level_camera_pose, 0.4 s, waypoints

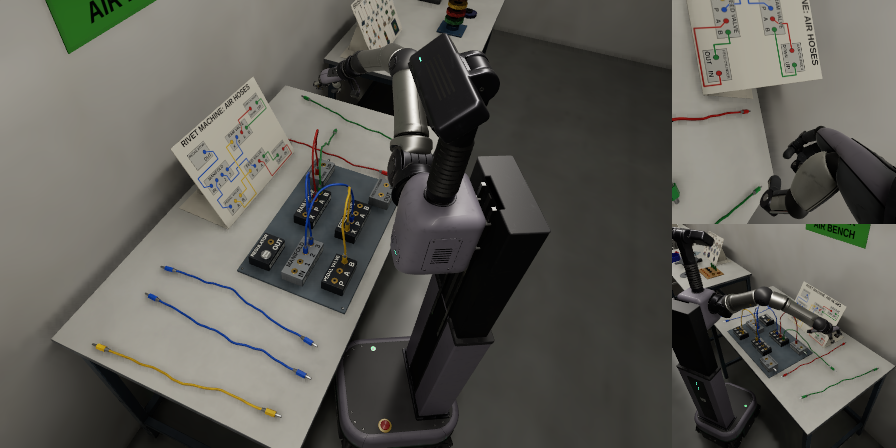R 6 919 1406, -4 91 42, -99 -10 11, 16, tips 14 19 91, 14 59 91, 5 37 62, -8 34 55. Base. Camera 1118, 3 76 65, 100 -4 0
R501730602496591542401490511016t500500500i500500500m500500500r500500500 B500500500

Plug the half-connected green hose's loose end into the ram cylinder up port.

R509769607507589545401500516016t500499500
